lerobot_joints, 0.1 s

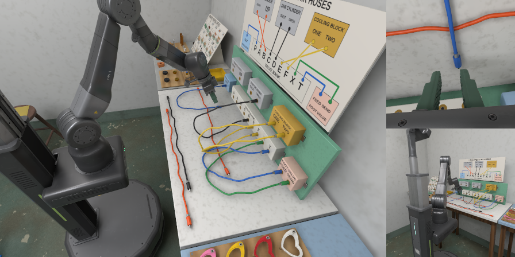R joints -22 42 86 -28 33 57, 658 124 870, 42 -10 -90, 24 97 0, 25. Torso joints 380. Base. Camera 278 -635 1439, 24 70 -68, 94 -33 0
{"j1.pos": -22.5, "j2.pos": 42.2, "j3.pos": 86.4, "j4.pos": -27.5, "j5.pos": 33.1, "j6.pos": 56.9, "grip.pos": 23, "t1.pos": 380.1, "forward.pos": 0.0, "left.pos": 0.0, "turn_left.pos": 0.0}

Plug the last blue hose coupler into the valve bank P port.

{"j1.pos": -22.4, "j2.pos": 43.0, "j3.pos": 85.9, "j4.pos": -25.7, "j5.pos": 31.0, "j6.pos": 50.9, "grip.pos": 23, "t1.pos": 380.1, "forward.pos": 0.0, "left.pos": 0.0, "turn_left.pos": 0.0}
